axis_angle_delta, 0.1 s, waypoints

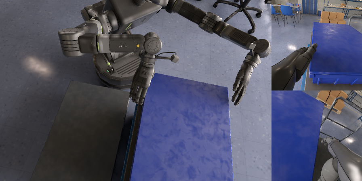R 593 -235 838, 6 16 -98, 53 -84 -11, 96, tips 15 -36 106, 21 130 107, 4 130 108, -13 131 104, -30 123 86. L 781 101 834, -31 -57 -76, -88 48 -1, 28, tips 56 -104 75, 27 -140 101, 5 -153 102, -18 -145 97, -40 -122 85. Camera 821 -521 1543, -31 30 -90, 56 82 8

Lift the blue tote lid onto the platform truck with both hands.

right position: -0.1 -0.1 -0.5; rotation: -0.94 -0.14 0.30 0.3; thumb: 0.0 0.0 0.0; index: 0.0 0.0 0.1; middle: 0.0 0.0 0.0; ring: 0.0 -0.1 0.0; little: -0.1 0.1 -0.2
left position: -0.1 -0.2 -0.5; rotation: -0.04 -0.47 0.88 0.4; gripper: 2.8; thumb: 0.0 0.0 0.0; index: 0.0 -0.3 -0.4; ring: 0.0 0.1 0.1
